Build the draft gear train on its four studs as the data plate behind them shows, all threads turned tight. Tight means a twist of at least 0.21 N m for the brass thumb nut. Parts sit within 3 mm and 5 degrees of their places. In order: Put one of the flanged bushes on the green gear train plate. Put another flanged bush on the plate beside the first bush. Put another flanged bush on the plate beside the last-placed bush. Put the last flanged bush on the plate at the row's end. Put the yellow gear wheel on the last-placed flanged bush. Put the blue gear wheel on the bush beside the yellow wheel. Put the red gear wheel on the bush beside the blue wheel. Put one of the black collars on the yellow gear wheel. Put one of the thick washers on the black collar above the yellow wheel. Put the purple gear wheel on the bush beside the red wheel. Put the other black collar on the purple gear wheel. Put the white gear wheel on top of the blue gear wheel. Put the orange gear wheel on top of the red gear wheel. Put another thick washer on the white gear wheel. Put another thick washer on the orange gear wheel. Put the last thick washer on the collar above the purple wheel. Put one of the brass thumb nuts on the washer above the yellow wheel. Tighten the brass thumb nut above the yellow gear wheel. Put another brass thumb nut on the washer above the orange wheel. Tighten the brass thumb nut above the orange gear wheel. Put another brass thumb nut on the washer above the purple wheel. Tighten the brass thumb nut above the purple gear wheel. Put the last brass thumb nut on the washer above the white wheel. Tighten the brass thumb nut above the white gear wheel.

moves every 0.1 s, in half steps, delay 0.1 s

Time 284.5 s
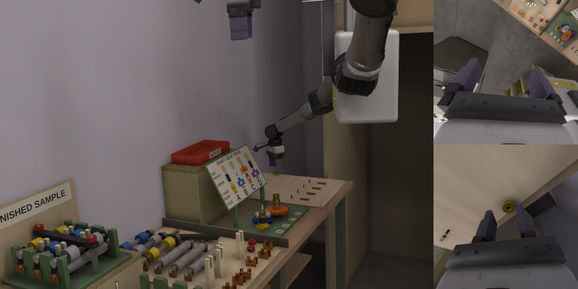C513 R560677849500600499458500591040e604591795 L513508557500600500517500599094e585485525

R500506502
R500504500502500500500
hold
hold
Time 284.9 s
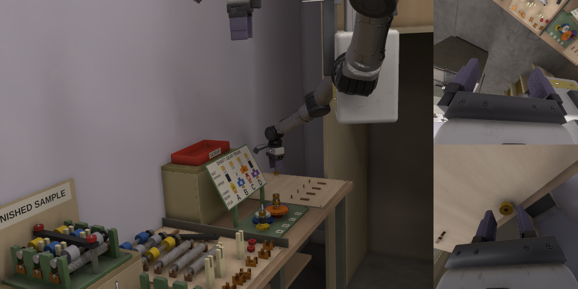C513 R560679850499600500458500591040e603591794 L513508557500600500517500599094e585485525

R500518500
R498534500
R496536499
R498524498
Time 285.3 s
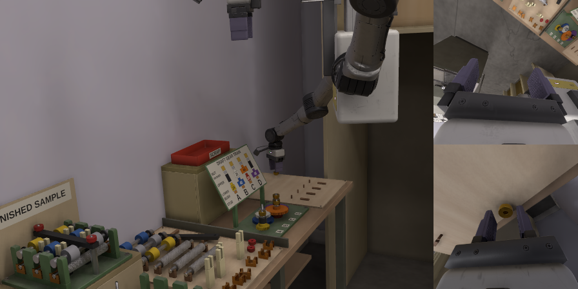C513 R559683850499600500458500591040e595594791 L513508557500600500517500599094e585485525

R500512502
hold
hold
R500500500500500500460
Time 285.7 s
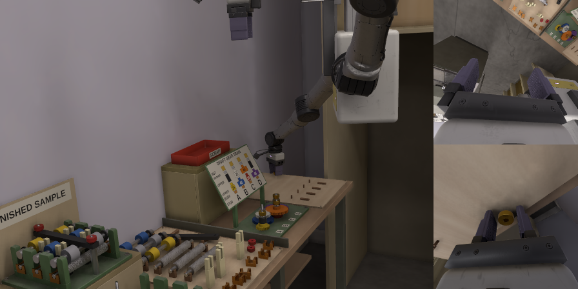C513 R559686850499600500458500591040e590594789 L513508557500600500517500599094e585485525

hold
hold
hold
hold
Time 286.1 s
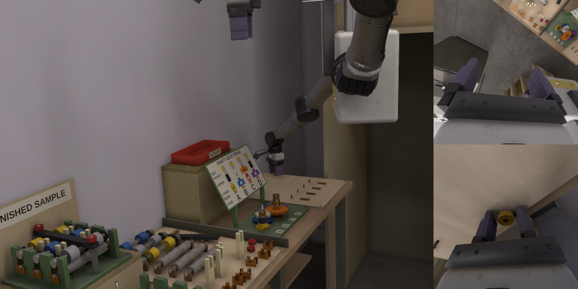C513 R559686850499600500458500591035e590594789 L513508557500600500517500599094e585485525

hold
hold
hold
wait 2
R500478502
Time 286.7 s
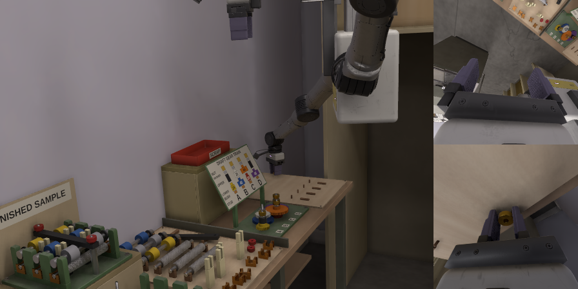C513 R559686850499600500458500591026e590594789 L513508557500600500517500599094e585485525

R502456500
R506436489
R501430473
R499430458498496500500
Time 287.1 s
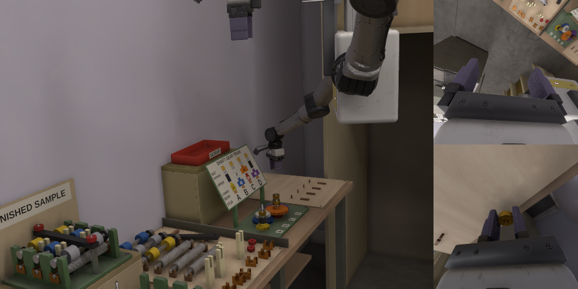C513 R560676849500600500458500591026e610588797 L513508557500600500517500598094e585485525

R498440443498486500500
R500452429500476500500e556434531
R499466415498468500500
R500478407498464500500
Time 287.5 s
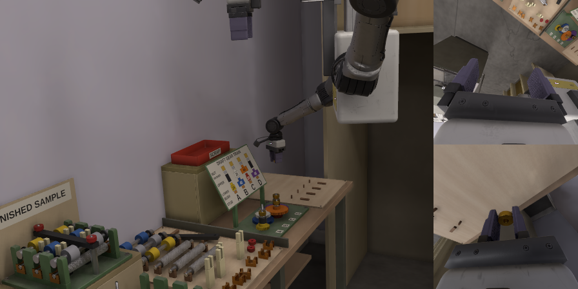C513 R559665836500600501448499585026e622576803 L513508557500600500517500599094e585485525

R498486397498462500500
R499492391500462500500
R499494387500462500500
R498498385498462500500
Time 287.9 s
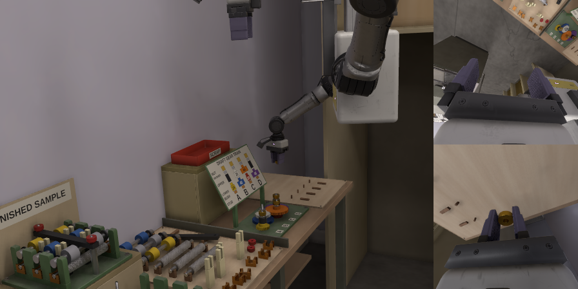C513 R559663815500600501427499568026e626569805 L513508557500600500517500599094e585485525

R496498383498462500500
R492498384498464500500
R488496386500464500500
R486498387500464500500
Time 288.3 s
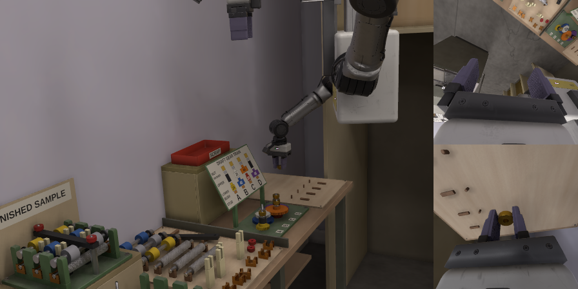C513 R558662791499600500412499547026e626572803 L513508557500600500517500599094e585485525

R482498387500464500500
R478498386500462500500
R475496389500462500500
R473498389498464500500
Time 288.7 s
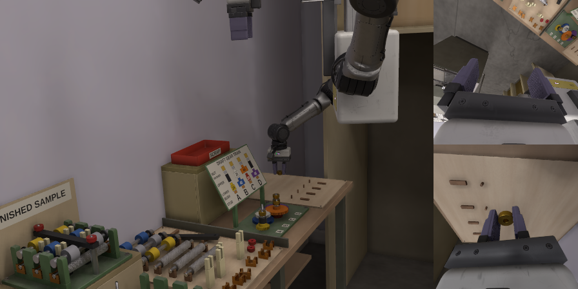C513 R555662768500600500402499522026e622584799 L513508557500600500517500599094e585485525

R469498390498464500500
R465498390500464500500
R461496391500464500500
R459498393500464500500
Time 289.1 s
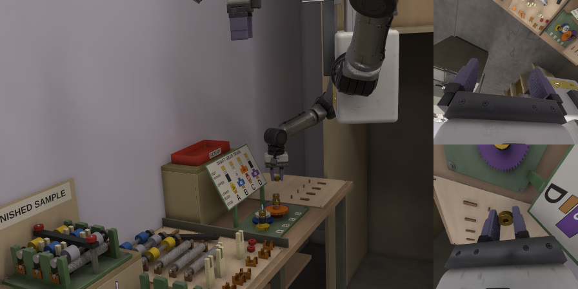C513 R548661746500600500400500496026e612598790 L513508557500600500517500599094e585485525

R459498393500462500500
R459498395500464500500
R458498398500464500500e432550435
R459498406500462500500e436540436
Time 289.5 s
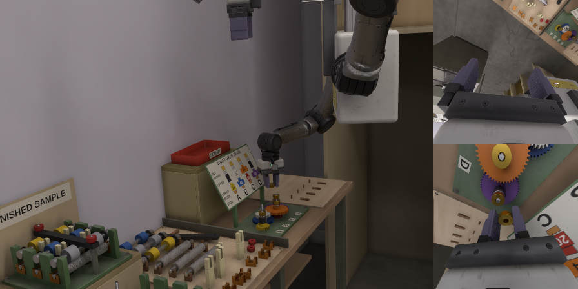C513 R540661724500600500404500470026e598610777 L513508557500600500517500599094e585485525

R465500415498462500500e439530444
R468502422498466500500
R472506430500474500500
R475510435500484500500
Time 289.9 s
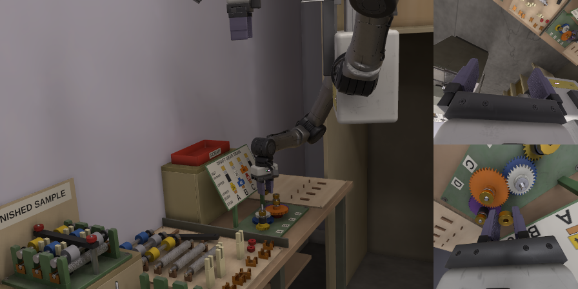C513 R533661707500600499415500447026e586615766 L513508557500600500517500599094e585485525

R482518454
R490520477
R497512494500500502500
hold
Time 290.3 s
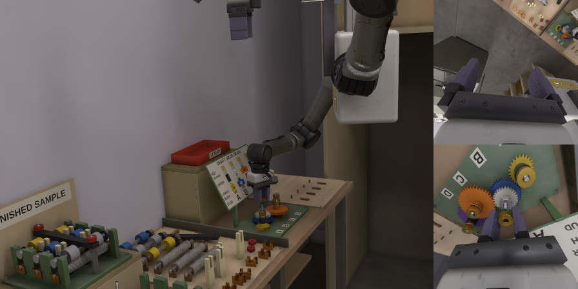C513 R530665699500600500418500443026e583617760 L513508557500600500517500599094e585485525

R502500500
hold
R500502500
R500506500
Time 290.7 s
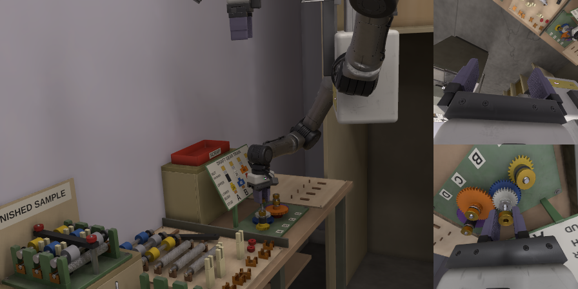C513 R530665698499600500418499443026e583617760 L513508557500600500517500599094e585485525

R502512500
R502518500
R500520500
R498520500
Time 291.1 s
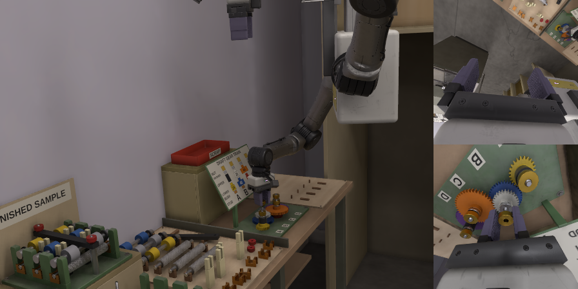C513 R530668698499600500418499443026e584618760 L513508557500600500517500599094e585485525

R500516500
R498510500
R498502500
hold
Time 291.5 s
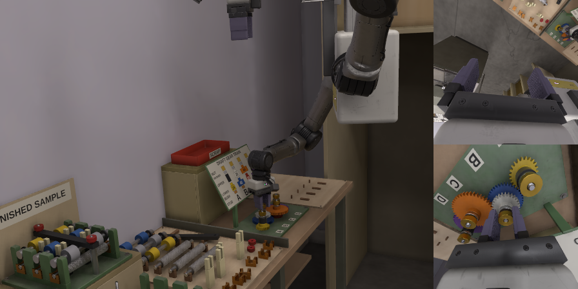C513 R530670698499600500418499443025e584618759 L513508557500600500517500599094e585485525

hold
R498500500500546500500
R498500500500590500500
R498500500500614500500
R498500500498616498500e546536447
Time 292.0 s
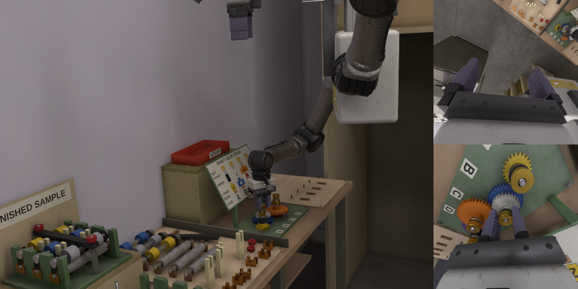C513 R530670698499600500402499480025e589622755 L513508557500600500517500599094e585485525

R498500500498616500500
R498500500498616500500
R498500500498616500500
R498500500498616500500
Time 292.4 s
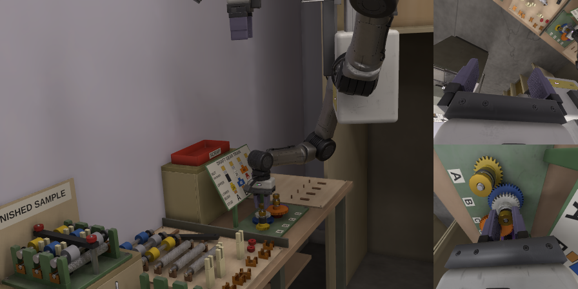C513 R530670698499600500419499558025e599629743 L513508557500600500517500599094e585485525

R498500500498614500500
R498500500498614500500
R498500500498616500500
R500500500498616500500
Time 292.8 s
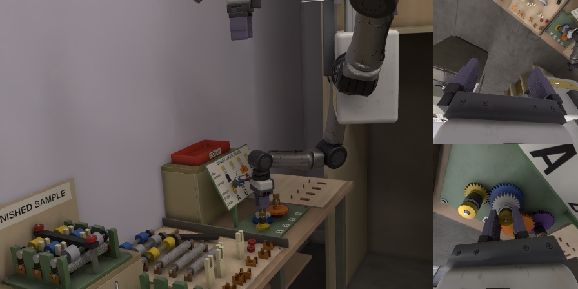C513 R530671699500600500486499599025e606633727 L513508557500600500517500599094e585485525

R500500500498616500500
R500500500498614500500
R500500500498616500500
R500500500498616500500
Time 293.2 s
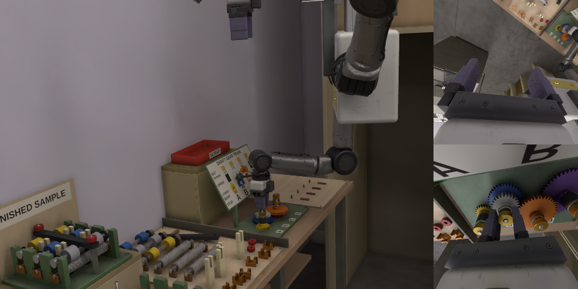C513 R530671699500600501563500577025e610634708 L513508557500600500517500599094e585485525

R500500500498614500500e508490428
R500500500498612502500e504494463
R500500500498596502500e502498489
R500500500498574502500e503498493
